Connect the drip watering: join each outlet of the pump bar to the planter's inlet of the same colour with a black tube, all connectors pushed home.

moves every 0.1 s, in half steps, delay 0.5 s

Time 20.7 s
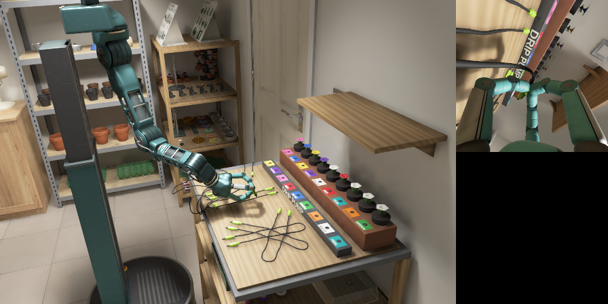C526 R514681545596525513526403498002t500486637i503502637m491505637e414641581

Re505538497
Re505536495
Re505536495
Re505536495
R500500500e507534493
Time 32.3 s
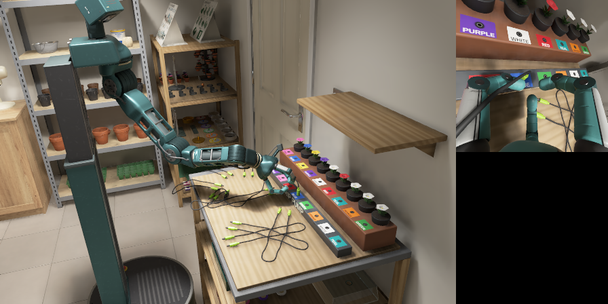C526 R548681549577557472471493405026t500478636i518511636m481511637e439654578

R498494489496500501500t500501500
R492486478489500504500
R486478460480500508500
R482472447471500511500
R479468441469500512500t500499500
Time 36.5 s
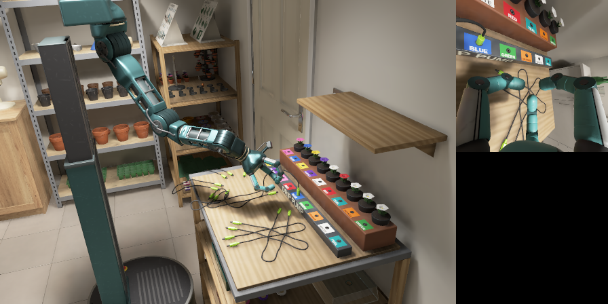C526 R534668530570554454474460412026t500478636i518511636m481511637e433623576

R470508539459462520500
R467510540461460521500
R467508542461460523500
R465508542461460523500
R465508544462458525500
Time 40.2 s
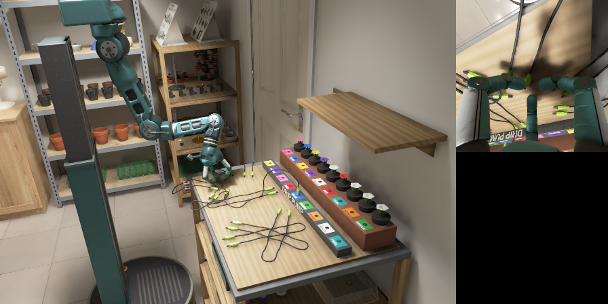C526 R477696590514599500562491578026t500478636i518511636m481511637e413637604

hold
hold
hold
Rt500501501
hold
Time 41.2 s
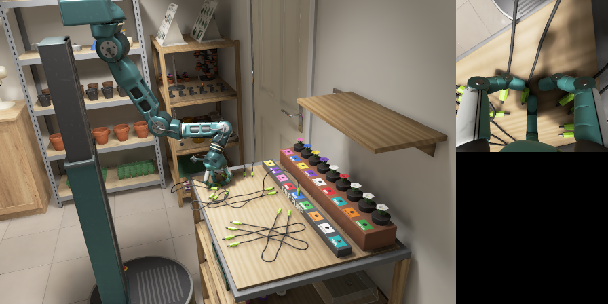C526 R476702591500600500565500576026t500479636i518511636m481511636e423634604

Rt500503500i498499500m502499500
Rt500505500i496497500m504498500
hold
Rt500504500i496497500m504498500
Rt500504500i496497500m504498500
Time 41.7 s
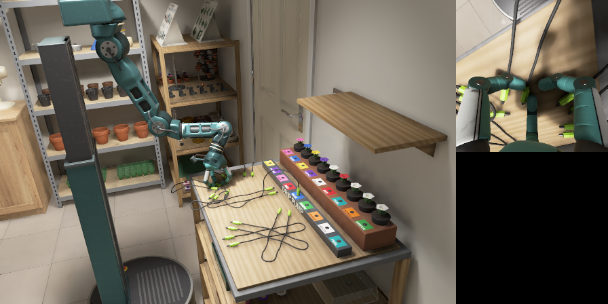C526 R476702591500600500565500576026t500479637i518511637m481511636e423634604

Rt500504500i496497500m504498500
Rt500499500i496497500m504497500
Ri496497500m501500500
Ri496497500
Ri496497500
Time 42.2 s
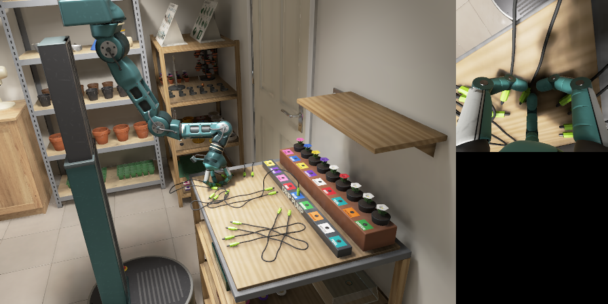C526 R476702591500600500565500576017t500483637i514508636m485509636e423634604

Ri496497500
Ri496498500
Ri496498500
Ri496497500
Ri498499500
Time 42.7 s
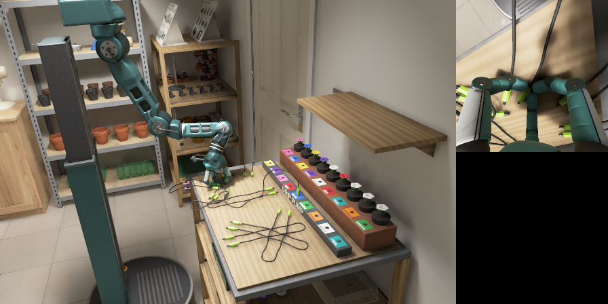C526 R476702591500600500565500576011t500483636i508505636m487508636e423634604

Rt500503498i497498497m503498498
Rt500506497i494497495m507496496
Rt500508496i492495493m509495494
hold
hold
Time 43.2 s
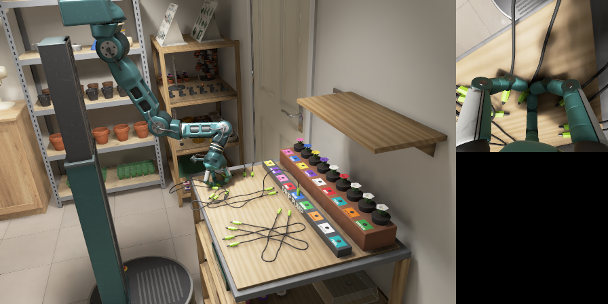C526 R476702591500600500565500576008t500483636i504503637m487508636e423634604

hold
hold
hold
hold
R500500500500500498500
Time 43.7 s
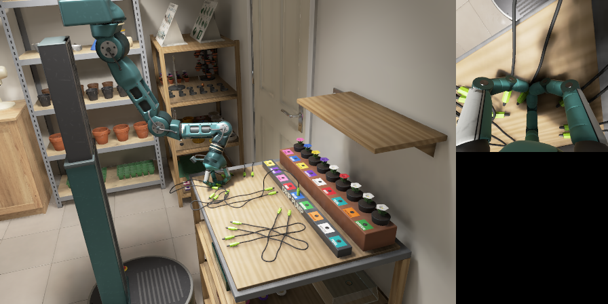C526 R476702591500600500565500576004t500485635i503502635m491505634e423634604

R500496500499500494500
R502486500501500486500t500506497i493496495m505497497
R502476500500500478500t500505498i495497496m503498498
R504464501502502468500
R510456502504506460500i494497496m504498498
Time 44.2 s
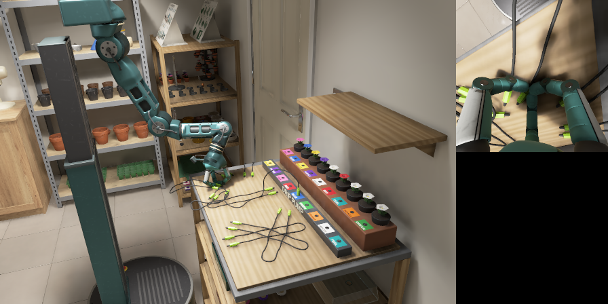C526 R476702591500600500565500576003t500485635i503502635m491505634e423634604

R524450503511512455500
R542450506517518455500
R557452510524524454500
R564458509530528455500
R563462511533528458500
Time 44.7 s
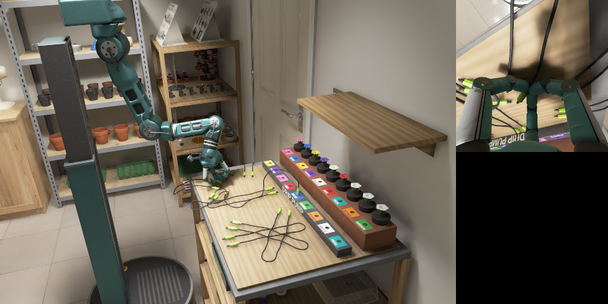C526 R478696591520598501565486575004t500485636i504502636m491505635e413637604

R561466510537530460500
R557468512540530461500
R553472511542530466500t500507496i492496494m505497496
R551474510543530470500t500506497i493496495m505497497
R551476508544530472500i494496495m504498497
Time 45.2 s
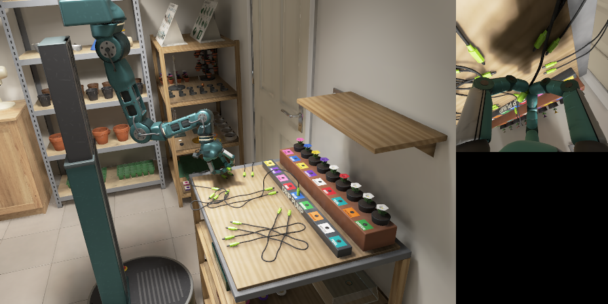C526 R492683593560579510564445554004t500485636i504502636m491505635e404640602

R549478508548530475500
R545480509549528477500i493496494m505497496
R543480509551528480500t500507496i492495494m506497496
R541482508553528482500t500508496i491495493m507496496
R542484506552526484500
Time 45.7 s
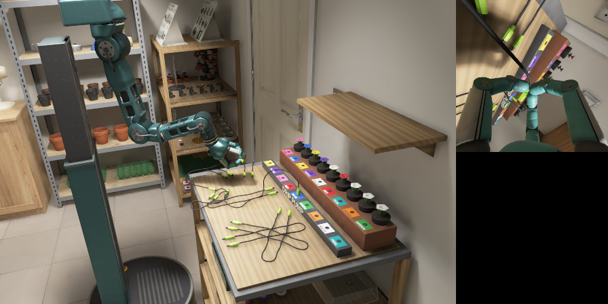C526 R508674596585550514550414508003t500485636i503502636m491505635e403640601

R542486506554526486500m507496495
R542488504555526489500t500507496i492495494m506497496
R540490504555524491500t500506497i493496495m504498497
R542494504555524493500t500505497i494497496m503498498
R546496503555526493500t500506496i493496495m504498497
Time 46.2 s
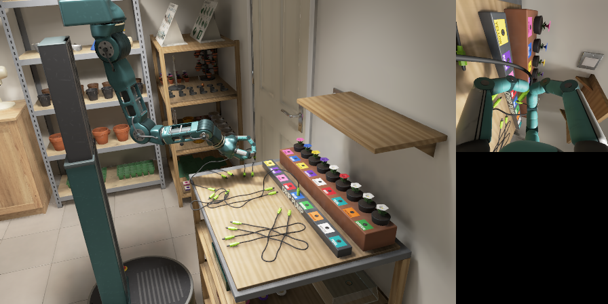C526 R519668598595529508530414460003t500485637i503502636m491505635e405639600

R548506504554528497500
R551514502551530498500t500507496i492496494m505497496
R544528503547528501500i491495493m506496495
R536536503538526504500t500508495m507496495
R522540500525518505500
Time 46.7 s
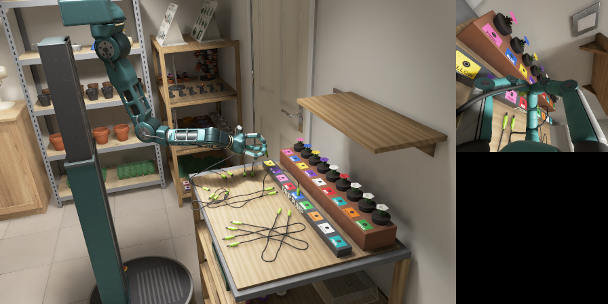C526 R532665599598518494505449414002t500485637i503502636m491505635e411638599

R510540500513510505500
R502530498t500506496i493496495m504497497
R500518498500502500500
hold
R500502502
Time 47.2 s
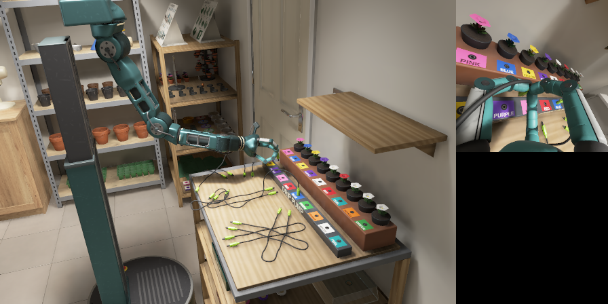C526 R544672599594524478480488403002t500485637i503502636m491505635e422634600

hold
R500500500
hold
hold
hold
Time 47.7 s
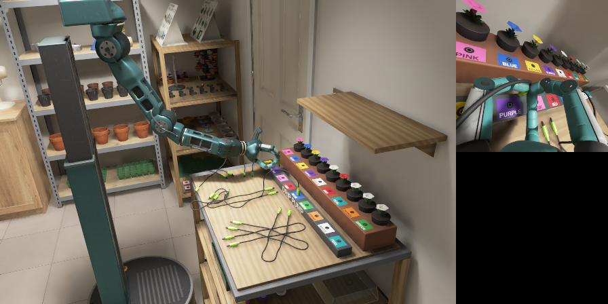C526 R544678599593526475477491403002t500485637i503502637m491505635e427632600

hold
hold
hold
R497506504505500507500
R493514507510500512500
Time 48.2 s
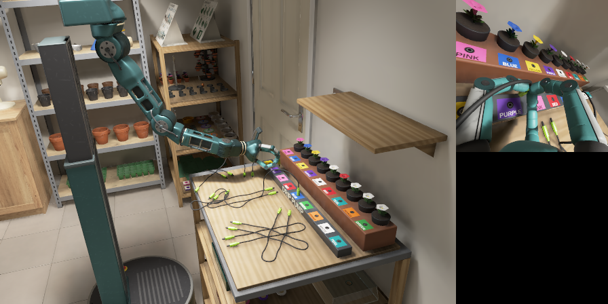C526 R544678599593526475477491403002t500485637i503502637m491505635e427632600

R491520506511500517500
R491524502511502517500
R496520499508502512500
R500518498
R502512498
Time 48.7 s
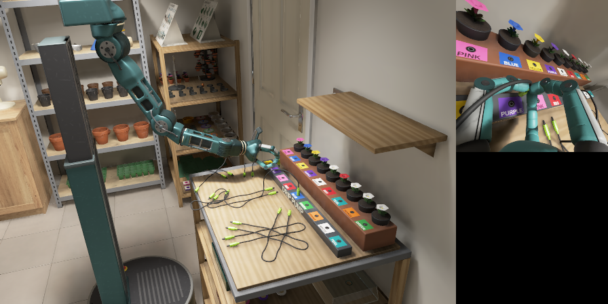C526 R544679599592530476477493403002t500485637i503502637m491505635e427632600

R500510498
R498510500t500507496i492495494m505497496
Rt500508495i491495493m506496495
Ri490494492m507496495
hold
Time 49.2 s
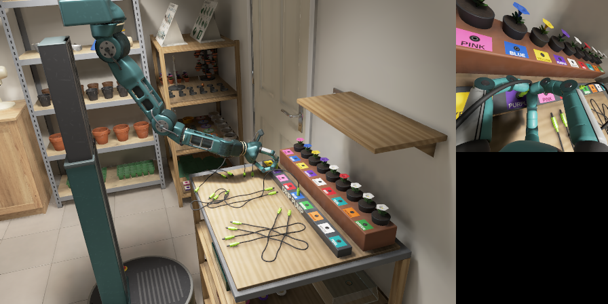C526 R543684600589540478477497403002t500485637i503502637m491505635e428631600

hold
R498508502501498504500
R497508504500498508500
R497506505501498515500
R496506507500496520500
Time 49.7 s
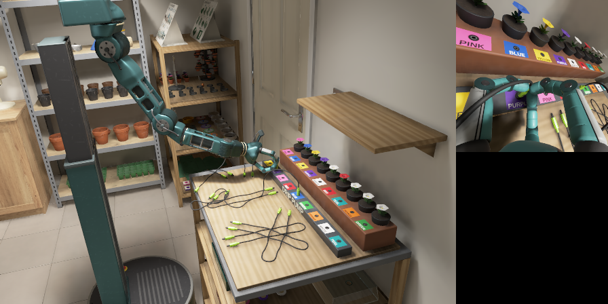C526 R543684599589540478477497403002t500485637i503502637m491505635e429631600

R497508504499496524500
R496510501500498522500
R496514501501500516500
R494516501
hold
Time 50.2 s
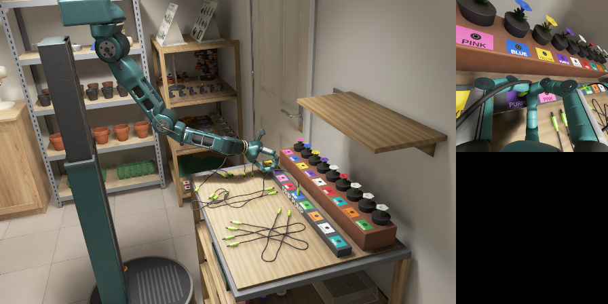C526 R543684600586546479479496402002t500485637i503502637m491505635e429631600

hold
hold
hold
R494518499t500511493i488493490m509495493
R494526499t500516488i482489482m516491486
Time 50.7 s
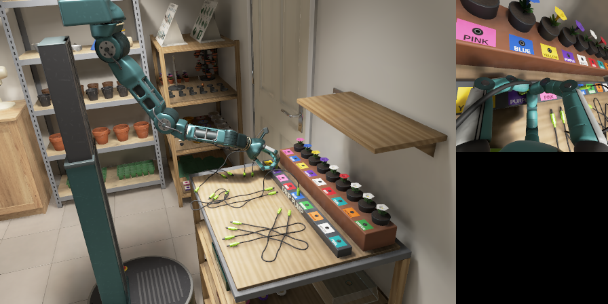C526 R542685600580557480481493402002t500485637i503502636m492505635e431630600

R492534500t500520484i477487475m521488479
R488542500i477487474
R488548500
R490548500t500520484i477487475
hold
hold
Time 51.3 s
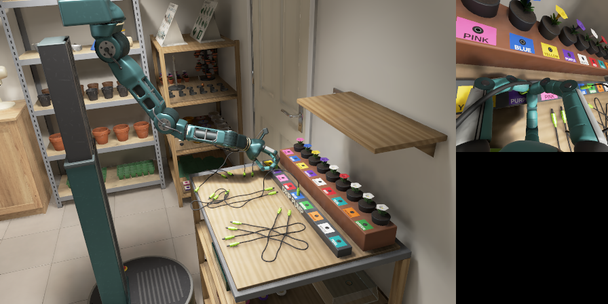C526 R542685600580556480481493402002t500485637i503502636m492505635e431630600

hold
R487538502
R489528502
R494514501
R498500502
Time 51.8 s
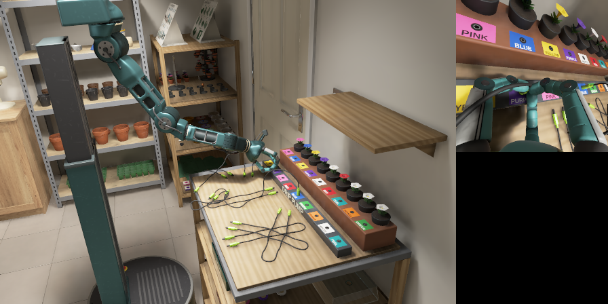C526 R542686600581555480481494402001t500486637i503502636m492505635e432629600

R500492500
R502486500t500520484
R500484500t500517487i480489481m518490484
Rt500513490i483490485m516491487
hold
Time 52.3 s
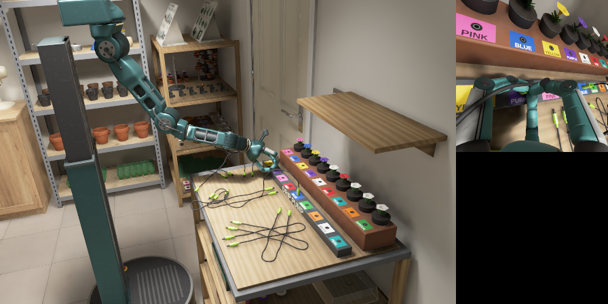C526 R542686600580557481481494402001t500486637i503502636m492505635e432629600

Rt500514490i483490484
Rt500515489i482490482m517490485
hold
Rt500510491i490494488m512493489
Rt500499497i505503497m500500497
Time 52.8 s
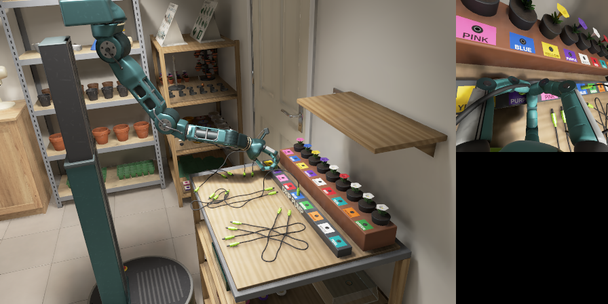C526 R543685600579558481481493402000t500488637i501501636m492505636e431630600

Rt500492499i516509500m491505500
Rt500490500i518510500m490506501
Rt500492500i516509501
Rt500495500i507504501
Rt500497500i501501501
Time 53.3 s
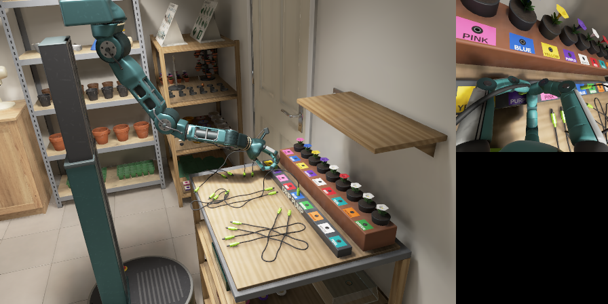C526 R543685600579558480481493402000t500488637i501501637m491505636e431630600

hold
hold
R496502501t500502500
R489500504t500503500
R481498504
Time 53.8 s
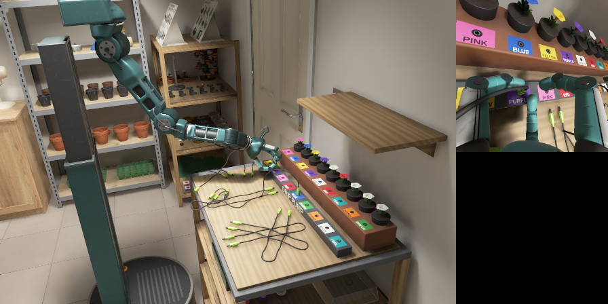C526 R543683600580557480481493402028t500477637i520511636m482510636e431630600

R467494501
R457488500
R450480496
R449476492
R459480492
